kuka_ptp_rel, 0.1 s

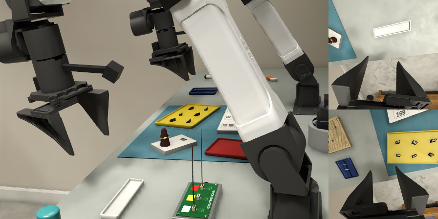R joints 8 31 71 86 92 7, 387 -253 99, -14 -6 -99, -3 100 -6, 62. L joints 3 27 77 80 84 -15, 393 279 93, -8 -10 -99, 30 95 -12, 75. Camera 36 765 298, 39 -88 -27, -92 -38 -8

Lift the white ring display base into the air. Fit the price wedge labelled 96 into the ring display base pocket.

R: PTP_REL {A1 1.69, A2 0.49, A3 0.07, A4 0.01, A5 -0.11, A6 1.63}
R: GRIP(58.0)
L: PTP_REL {A1 0.67, A2 -0.25, A3 0.75, A4 -0.37, A5 -0.94, A6 -3.24}
